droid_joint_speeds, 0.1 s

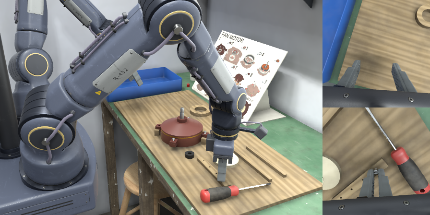R joints 16 39 10 102 140 -43 60, 467 -265 38, 0 0 -100, -61 -79 0, 8. L joints 15 13 5 128 110 -19 57, 436 291 135, 47 7 -88, 15 -99 0, 59. Torso joints 512. Base. Camera 9 -875 568, 38 83 -41, 91 -42 0

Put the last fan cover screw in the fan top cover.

[0.00, -0.11, 0.06, 0.01, 0.06, -0.11, -0.04, 1.00, 0.00, 0.00, 0.00, 0.00, -0.01, 0.01, 0.01, 0.46, 0.001, 0.000, 0.000, 0.00]
